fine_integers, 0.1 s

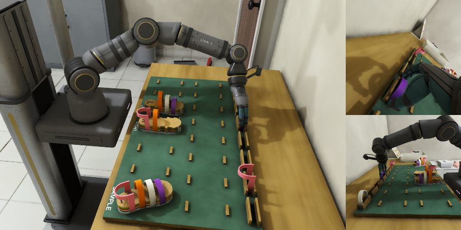R 618 -7 57, 14 -1 -99, 0 -100 1, 64, tips 13 1 104, 18 77 105, 4 78 105. Base. Camera 448 -791 650, -8 79 -61, 99 10 1
61755,-692,5728,31256,64,2226,6400,1269,77,10437,1751,7704,10531,374,7771,10529,0,0,0

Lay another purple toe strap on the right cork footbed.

61751,-698,5735,31258,59,2225,5456,1269,677,10437,1751,7204,10531,374,7271,10530,-5,-7,-1
